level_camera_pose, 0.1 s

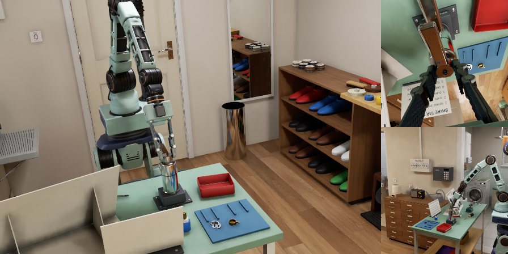R -139 642 1367, 14 89 -43, 95 0 31, 33. Base. Camera 838, -3 37 93, 100 8 0
R465661592514589457595500531033 B500500500

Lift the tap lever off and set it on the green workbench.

R465659592514590458595500531020
